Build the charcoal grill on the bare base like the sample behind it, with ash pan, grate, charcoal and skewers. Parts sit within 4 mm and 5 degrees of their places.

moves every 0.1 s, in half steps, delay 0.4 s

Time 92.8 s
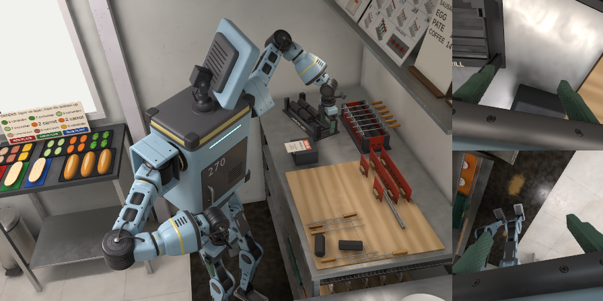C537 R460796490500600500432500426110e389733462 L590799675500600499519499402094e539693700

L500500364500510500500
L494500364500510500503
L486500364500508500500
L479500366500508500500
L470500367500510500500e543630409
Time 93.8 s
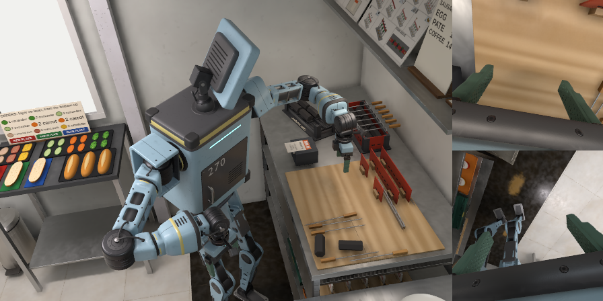C537 R461796490500600500432500426110e389733462 L589797607500600500504500400097e564744680

L439496379498508499500e523492386
L437498380498508499500e513490383
L439500380500508500500e506486380
L439498379500508500500e492490376
L439498380500508500500e477498378
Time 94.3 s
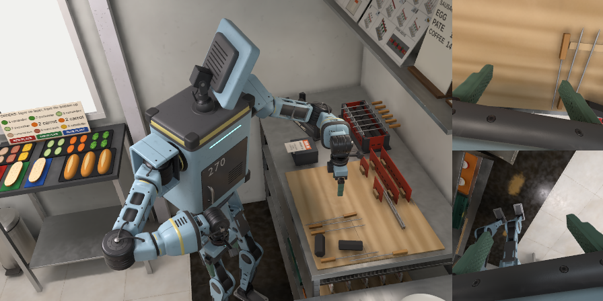C537 R460796490500600500432500426110e389733462 L576797573500600500495500400100e572758649

L438502382498508499500e466502381
L443514388498508499500
L449530402498508499500
L469544438
L487548475
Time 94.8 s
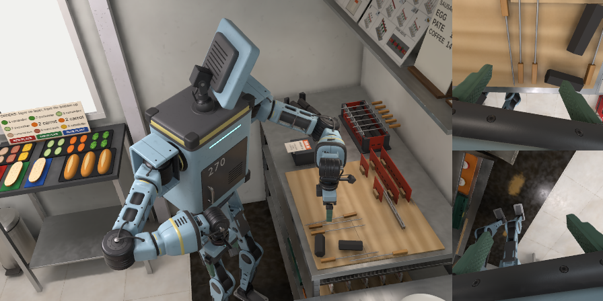C537 R461796490500600500432500426110e389733462 L557796537500600501487501401100e569755609

L499534497
hold
L502502501
hold
L500506500
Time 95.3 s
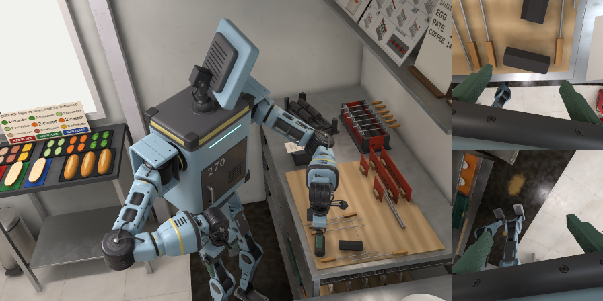C537 R460796490500600500432500426110e389733462 L548804520500600500483500402100e561758596

L501528504500502500500
L502554507
L502562507
L501554503
L499532502
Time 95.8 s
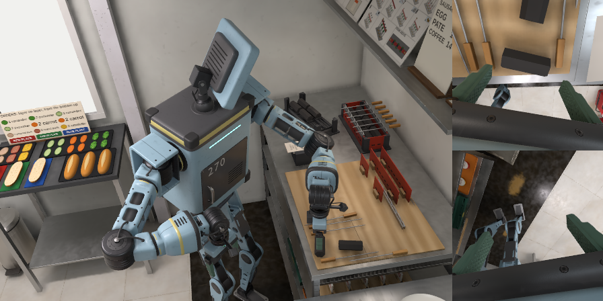C537 R460796490500600500432500426110e389733462 L548806520500600500483500402100e561759596

L499512502
L502500501500500500500
L500500500500500500476
hold
hold
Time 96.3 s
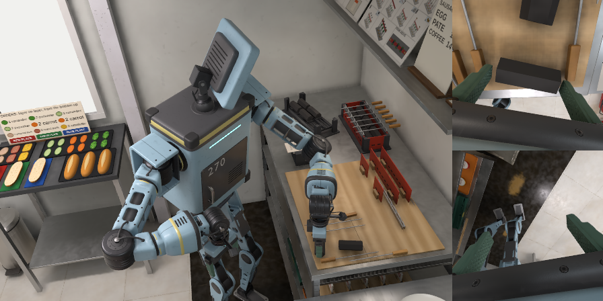C537 R460796490500600500432500426110e389733462 L548819521500600500482500402100e559765598

hold
hold
hold
L502472501e511482499
L503442503
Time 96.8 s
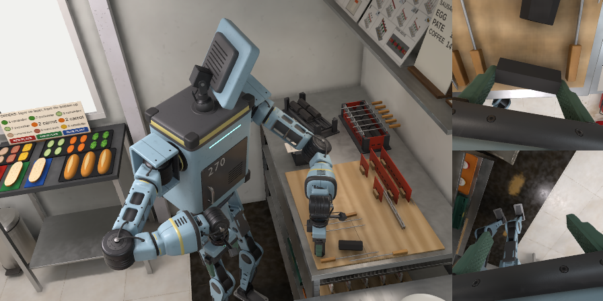C537 R460796490500600500432500426110e389733462 L548819521500600500482500402085e559765598

L511418518500498500500
L519418539501496503500
L537434570501494503500
L548456596500492500500
L555478611500490500500e541490611
L558490616502488501500e532486619
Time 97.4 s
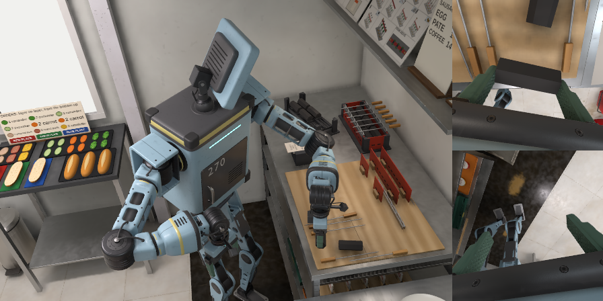C537 R460796490500600500432500426110e389733462 L550804525500600500483500401085e564759601

L559496621502488501500e524486625
L559496619500490500500e513482626
L559498621502490501500e505476625
L559494619500490500500
L554496622499490502500
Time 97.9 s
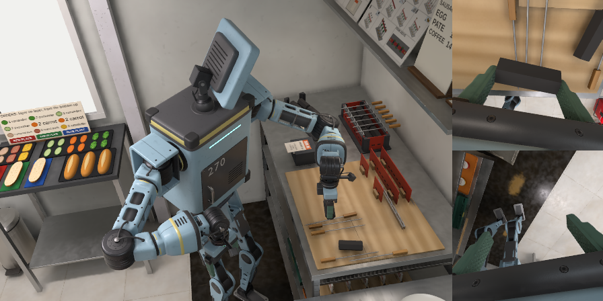C537 R461796490500600500432500426110e389733463 L565798554500600499492499400085e574755630

L551494625500488500500
L545494625502488501500
L541496626502490501500
L536494628500490500500
L531494629500488500500
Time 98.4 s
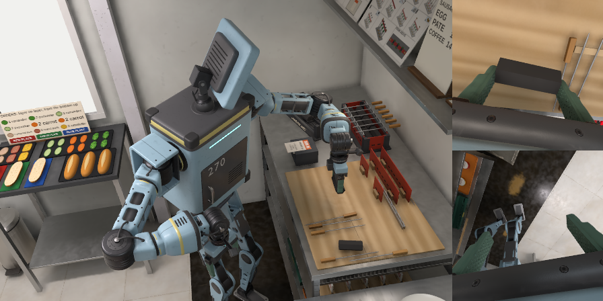C537 R461796490500600500432500426110e389733462 L580797587500600499502499400085e571746664

L526494632500488500500
L521494634500488500500
L513494634500490500500
L508494635502490501500e432420550
L502494635502488501500e431430541
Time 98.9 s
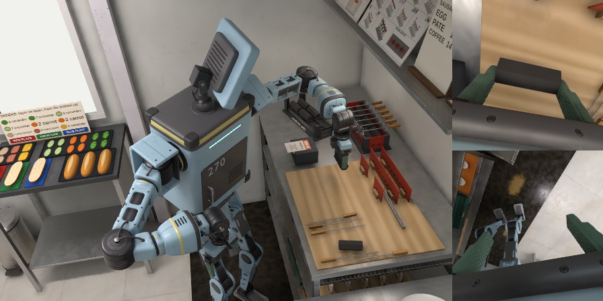C537 R460796490500600500432500426110e389733462 L590796621500600499512499401085e559726691

L498494634500488500500e431436533
L492494634501490498500e433444527
L490492633501490498500
L486494632500490500500
L486496634502490501500
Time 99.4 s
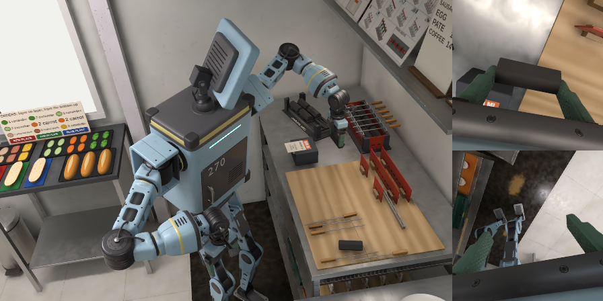C537 R460796490500600500432500426110e389733462 L592795653500600499521499402085e544708702

L486494632502490501500
L486498632500488500500
L486512626500490500500
L486528613502492501500
L492542573502494501500
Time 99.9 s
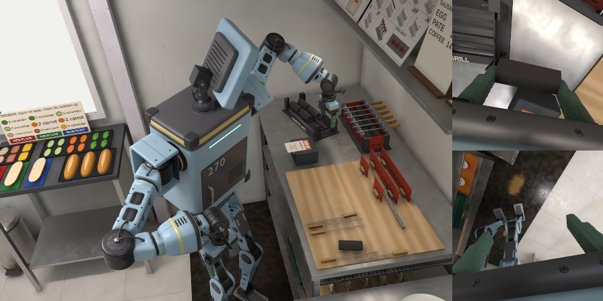C537 R460796490500600500432500426110e389733463 L589794689500600499530499405085e528697708

L498544533
L500530508
hold
hold
hold
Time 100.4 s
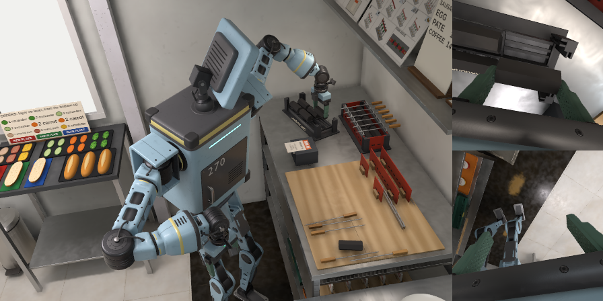C537 R460796490500600500432500426110e389733463 L586802716500600499538499407085e524701711

hold
hold
L504476501
L510458503
L519476508498500499500
L524512510
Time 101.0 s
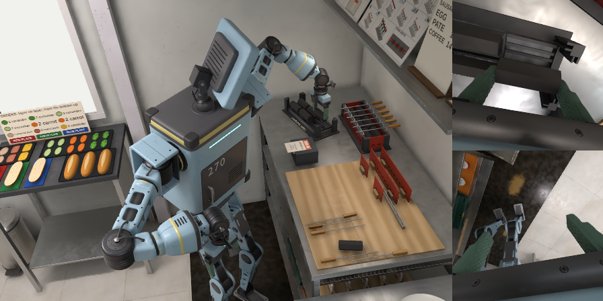C537 R460796490500600500432500426110e389733462 L586803716500600499538499407085e524702711

L519542506
L510556503
L500558500
L497552501
L500538500
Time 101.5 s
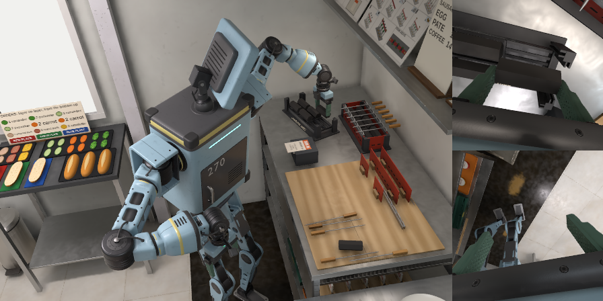C537 R460796490500600500432500426110e389733462 L590802718500600498538498407085e527704710

L500528500
L500514500
hold
hold
L500502500499502502510
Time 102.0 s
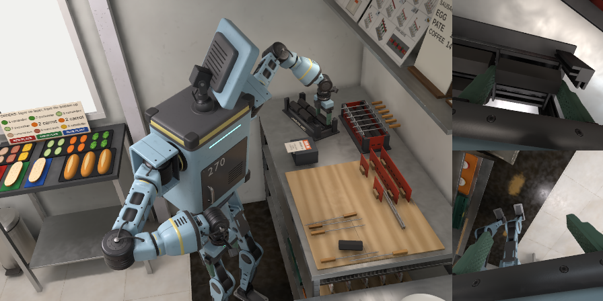C537 R460796490500600500432500426110e389733462 L591814718500600498538498407085e532710709

L500502500499500502503
hold
hold
hold
hold
hold
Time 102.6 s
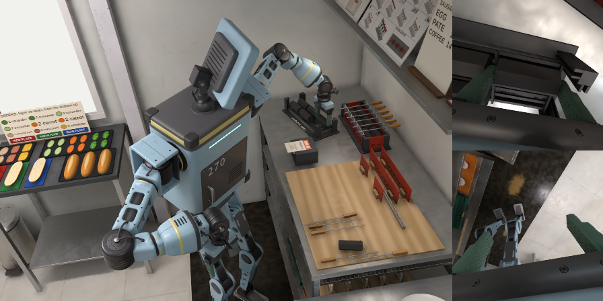C537 R460796490500600500432500426110e389733462 L591815718500600499538499407088e532710709

L500472500
L500442500
L498420499
L499414491500502500500
L501418465500510500500e465466504
L502436434500520500500e475470501
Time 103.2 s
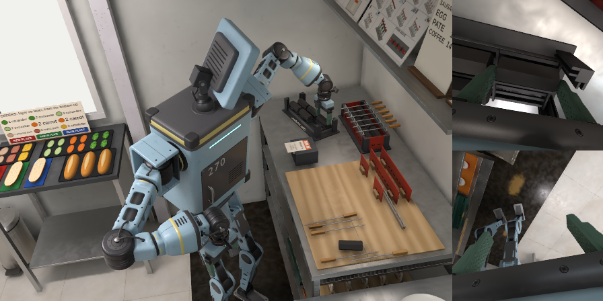C537 R461796490500600500432500426110e389733462 L591809718500600499538499407088e530707710

L500468399500530500500
L499496376499538502503
L500512366499542502500
L500514364498542499500
L498512365498540499500
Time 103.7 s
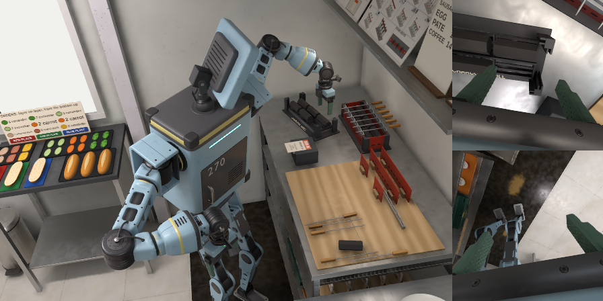C537 R460796490500600500432500426110e389733462 L590791708500600499528499404088e523699710

L498510365499540502500
L498512365499540502500
L498514363498540499503
L495512367500540500500
L494512364500542500500
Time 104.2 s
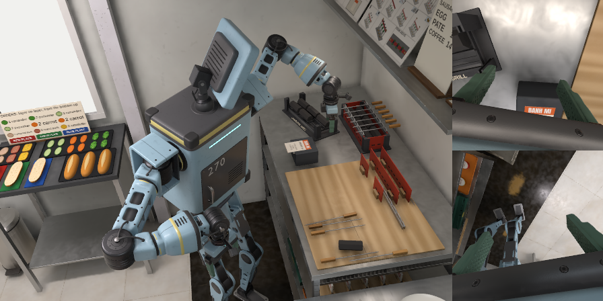C537 R460796490500600500432500426110e389733463 L589793669499600499487499401091e533701706

L494512364500542500500
L493512366500540500500
L492512365499540502500
L492512365497540501500e565592413
L490512365498540499503e560582401
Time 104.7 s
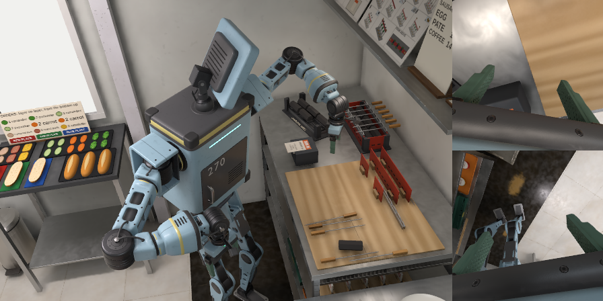C537 R460796490500600500432500426110e389733463 L588796633499600500450500413094e552718697

L490510365500542500500e553574389
L487512366500542500500e544566380
L490510365498540499500e534554377
L487514366500540500500e525544372
L487514366500540500500
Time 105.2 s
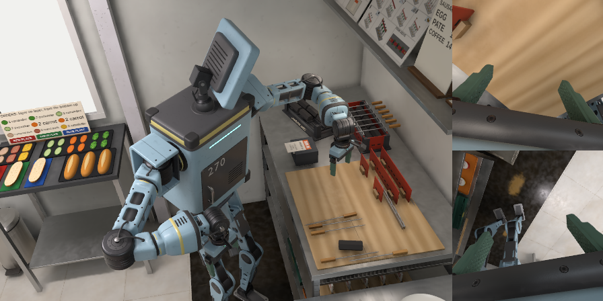C537 R461796490500600500432500426110e389733462 L586799601499600500424499434097e566737679

L488510364499542497503
L487512368500540500500
L487512368500540500500
L487510368498540499500
L488510371498540499500
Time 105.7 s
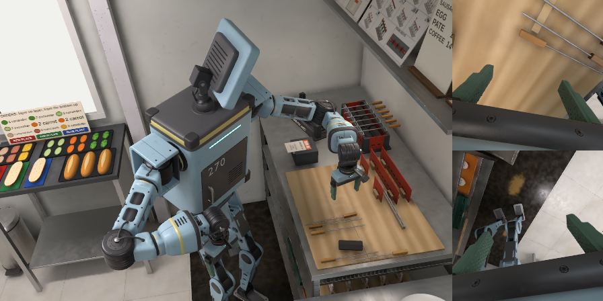C537 R461796490500600500432500426110e389733462 L582802565499600500405499467098e575751645

L490510377498538499500
L492510403499530497500
L495506436499520497500
L497504468498510499500
hold
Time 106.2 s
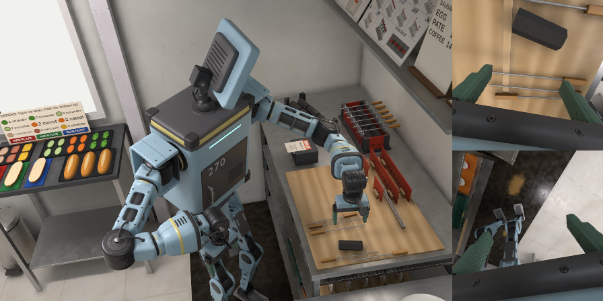C537 R460796490500600500432500426110e389733462 L579804529499600501400499504100e570753609

L502500501
hold
L502504501
L501530503
L501556504500498500500
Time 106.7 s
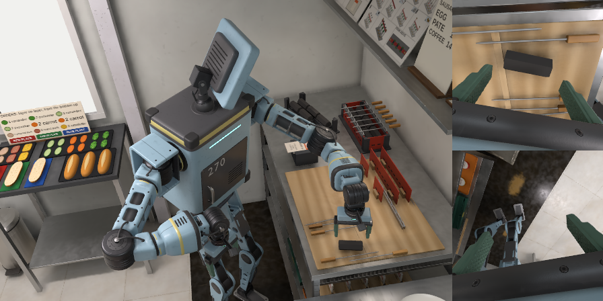C537 R461796490500600500432500426110e389733462 L577805517500600500402500517100e564750593

L499564504e492520500
L499554502
L500530500
hold
hold
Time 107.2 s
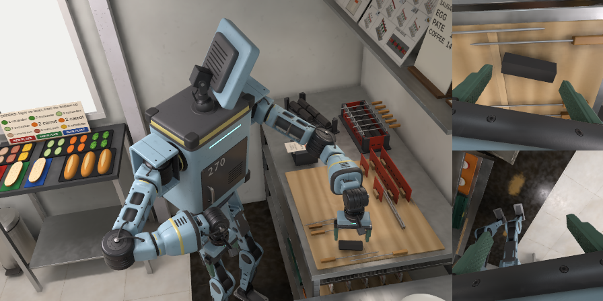C537 R460796490500600500432500426110e389733462 L578815518500600500401500516100e562754593

L497500501500500500476
hold
hold
hold
hold
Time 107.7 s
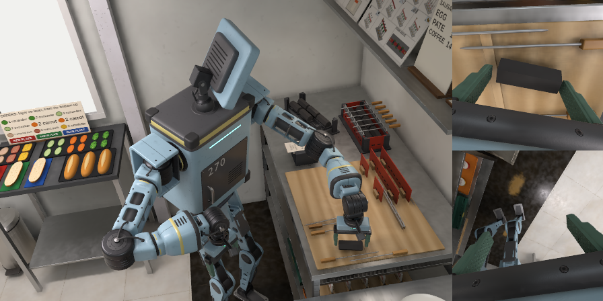C537 R460796490500600500432500426110e389733462 L577819518500600500401500516097e561755593

hold
L501470498
L501438498
L503410499
L500402500
L500412500
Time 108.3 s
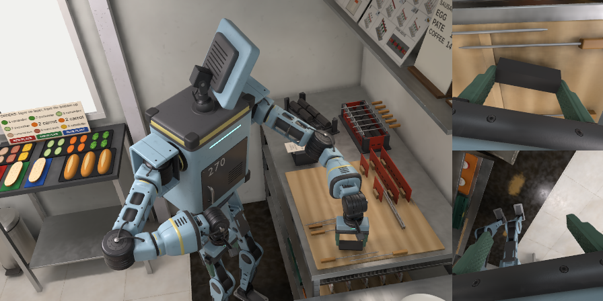C537 R460796490500600500432500426110e389733462 L577819518500600500401500516085e562755593

L500434500
L500464500
hold
hold
hold
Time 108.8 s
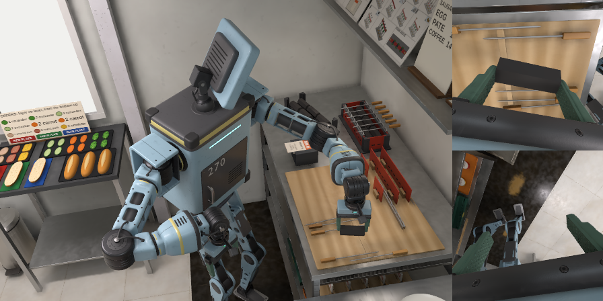C537 R460796490500600500432500426110e389733462 L577795518500600500401500517085e566746594

B499501501
B494505508
B485513520
B476520532
B470525539
B471524538
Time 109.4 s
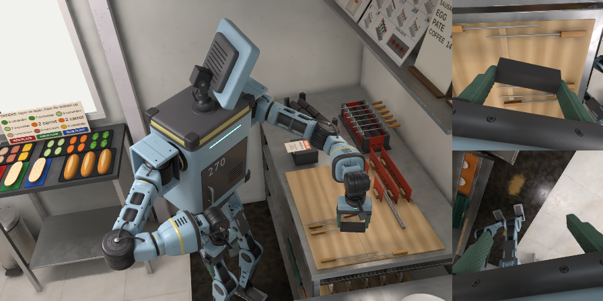C537 R461796491500600500433500426110e390733463 L578793520500600501401500516085e566745596

B477519530
B487510517
hold
hold
hold
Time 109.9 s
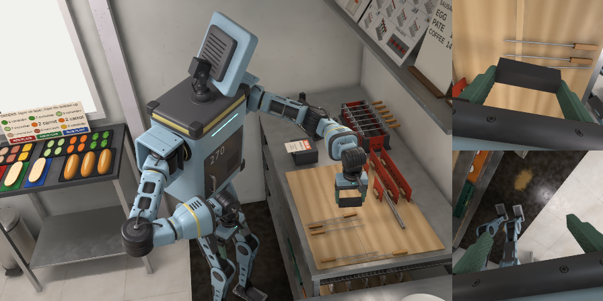C537 R470796511500600500442500419110e402733472 L583793553500600500400500504085e563745623

hold
hold
hold
hold
L501498503
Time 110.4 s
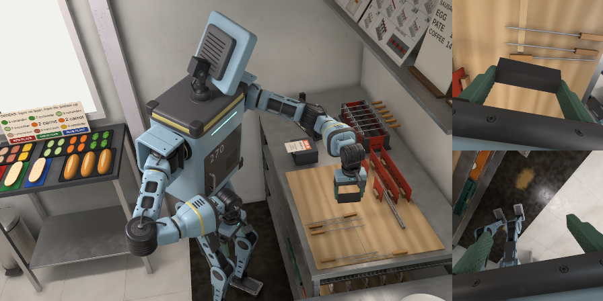C537 R471796512500600500443500418110e404733474 L583793556500600500400500502085e561745630

L500486522500504500500
L500476547500510500500
L501478578500516500500
L501488605500522500500
L502496621501526503500
